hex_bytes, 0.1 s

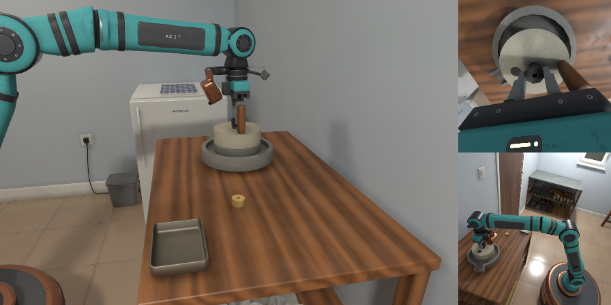R 23 249 923, 0 100 0, 24 0 -97, 34. Camera 1185, 0 37 93, 100 1 0

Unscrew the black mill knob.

8068048008007FF80A970
